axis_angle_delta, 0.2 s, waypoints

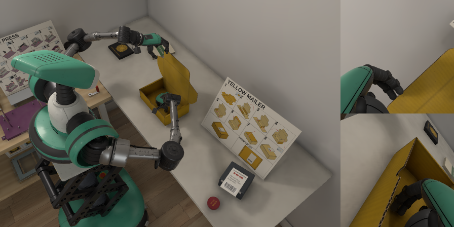R 505 -1 818, 16 2 -99, -1 100 2, 27, tips 16 27 124, 23 69 124, 6 70 125, -10 40 65, -22 39 58. L 560 88 1120, 33 -8 -94, -92 22 -34, 42, tips 15 -18 125, 24 -75 125, 7 -75 126, -9 -40 66, -21 -39 60. Base. Camera -42 -838 2061, 35 50 -79, 81 -58 -1

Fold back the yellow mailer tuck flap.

right position: 0.1 -0.3 -1.6; rotation: -0.87 0.50 0.07 0.6; gripper: 3.0; thumb: -0.1 -0.3 0.1; index: 0.0 0.0 0.1; middle: 0.0 0.0 0.0; ring: 0.0 0.0 0.0; little: 0.0 0.0 0.0
left position: 5.5 -1.5 0.6; rotation: -0.04 -0.02 1.00 11.7; gripper: 4.2; thumb: 0.0 0.0 0.0; index: 0.0 0.0 0.0; middle: 0.0 0.1 0.0; little: -0.1 0.0 -0.1
base: 0.1 0.0 0.0
